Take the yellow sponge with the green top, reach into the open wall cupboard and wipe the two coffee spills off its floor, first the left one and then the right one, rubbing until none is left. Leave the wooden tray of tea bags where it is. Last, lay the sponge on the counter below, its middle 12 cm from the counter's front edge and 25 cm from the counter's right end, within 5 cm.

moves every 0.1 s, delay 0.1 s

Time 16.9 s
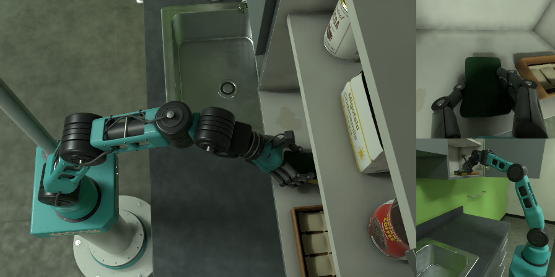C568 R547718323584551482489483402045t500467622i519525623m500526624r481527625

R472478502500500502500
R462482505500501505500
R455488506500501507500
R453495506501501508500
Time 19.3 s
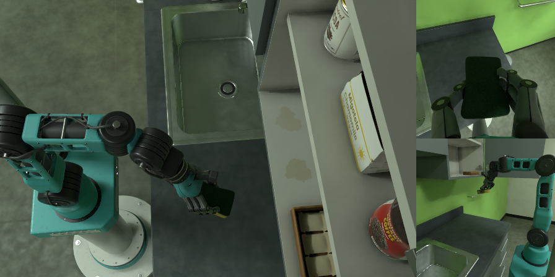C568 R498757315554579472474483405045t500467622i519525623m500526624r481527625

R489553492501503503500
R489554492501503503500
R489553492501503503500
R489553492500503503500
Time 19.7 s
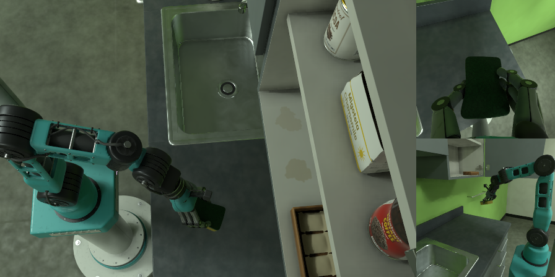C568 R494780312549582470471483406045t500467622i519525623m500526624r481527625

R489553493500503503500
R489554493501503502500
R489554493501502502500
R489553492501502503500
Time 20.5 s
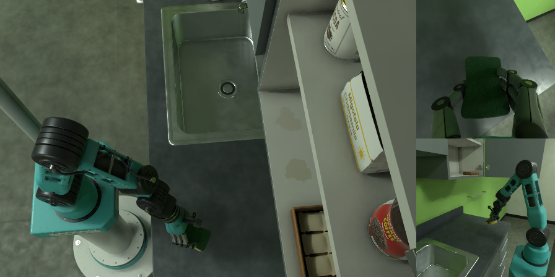C568 R484825306541586468465483408045t500467622i519525623m500526624r481527625

R497535498500501501500
R498529499
R499523500
R500513500
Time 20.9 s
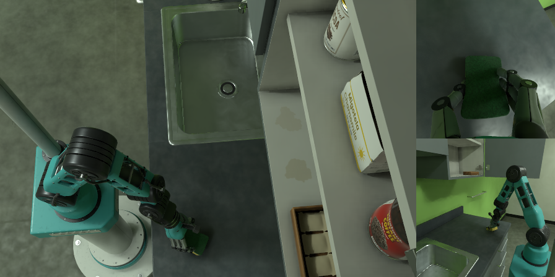C568 R483838305540586468464483408045t500467622i519525623m500526624r481527625

hold
hold
hold
Rt500484500i500516501m500515500r500515500
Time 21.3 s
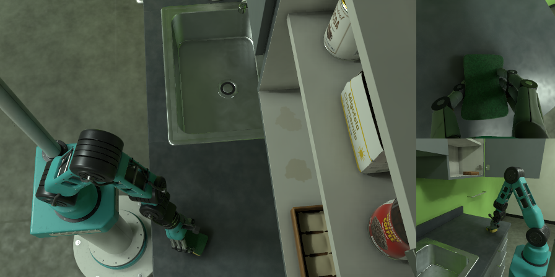C568 R483839305540586468464483408045t500467622i519525623m500526624r481527625

Rt500486500i500517501m500517500r500517500
Rt500486500i500517500m500517500r500517499
Rt500489500i500516499m500515499r500516498
Rt500491500i500513499m500512499r500513498
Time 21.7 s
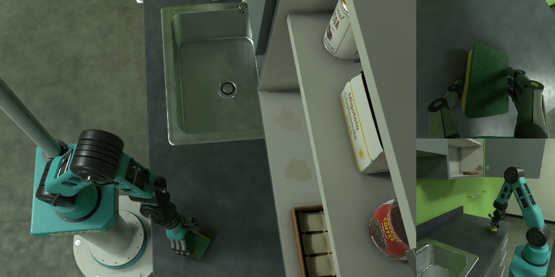C568 R483839305540586468464483408076t500453622i519543624m500544624r481545624

Rt500492500i500510499m500510499r500510499
Rt500492499i500508499m500507499r500506499
Rt500493499r500503500
Ri500504500
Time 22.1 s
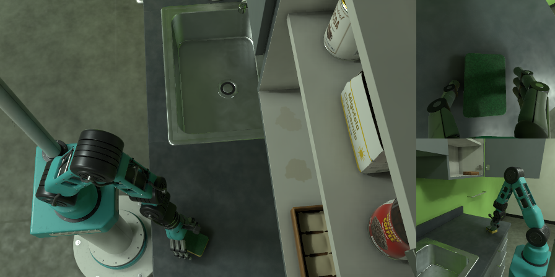C568 R483839305540586468464483408096t500444622i519554623m500555623r481555623

Rt500498500
Rt500499500m500501500
hold
R500498500t500499500i500501500m500501500r500501500
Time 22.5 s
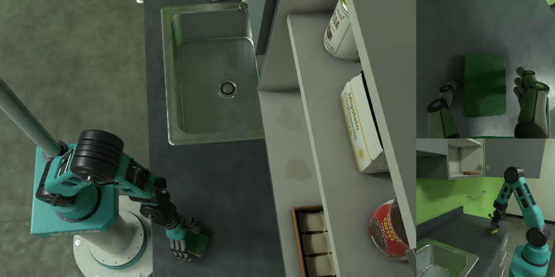C568 R483839305540586468464483408098t500443622i519556623m500556623r481556623

R500488500t500496500i500504500m500504500r500504500
R500475500501500500500t500493500i500506500m500506501r500507500
R498461500504500500500t500494500m500506500
R496453500507500501500i500503500
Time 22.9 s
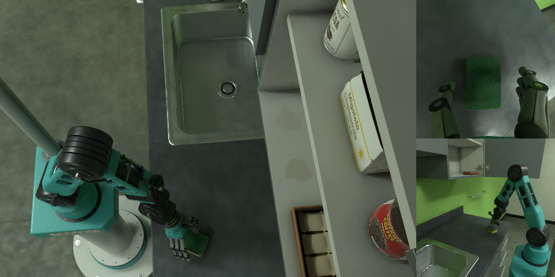C568 R483829305540587470464485408106t500437622i519562623m500562623r481562623

R494449501510500503500
R493451502511500504500
R494460502510500503500
R496472501508500502500
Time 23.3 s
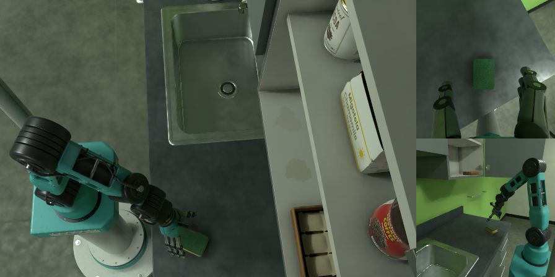C568 R480809306536592483464497407106t500436622i519563623m500563623r481563623

R498485501
hold
R500500500
hold
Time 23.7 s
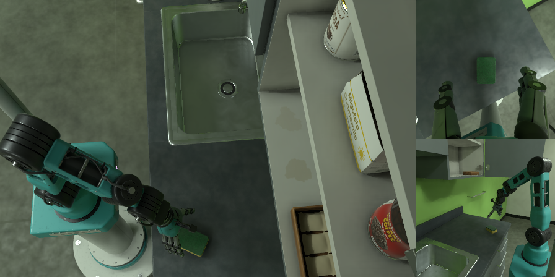C568 R480805306535593486464500407106t500436622i519563623m500563623r481563623

hold
hold
hold
hold
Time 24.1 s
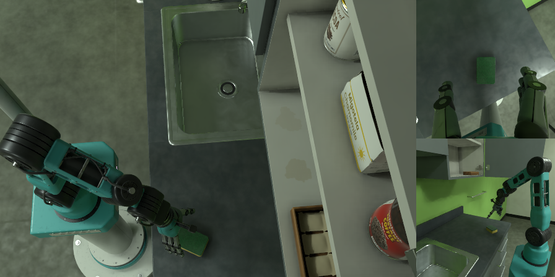C568 R480805306535593486464500407106t500436622i519563623m500563623r481563623

hold
hold
hold
hold
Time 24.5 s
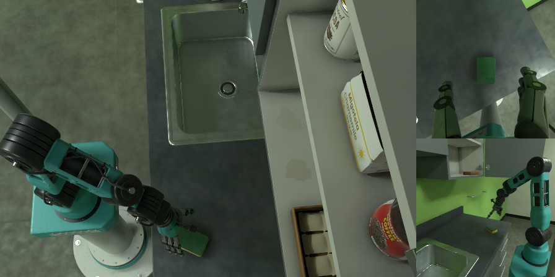C568 R480805306535593486464500407106t500436622i519563623m500563623r481563623

hold
hold
hold
hold
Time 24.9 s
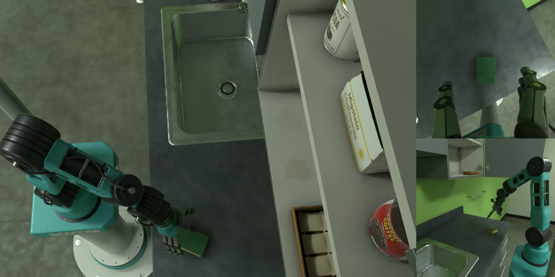C568 R480805306535593486464500407106t500436622i519563623m500563623r481563623

hold
hold
hold
hold
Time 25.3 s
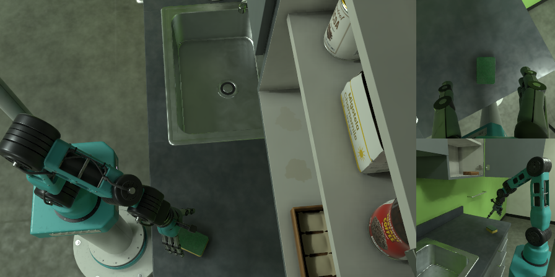C568 R480805306535593486464500407106t500436622i519563623m500563623r481563623

done
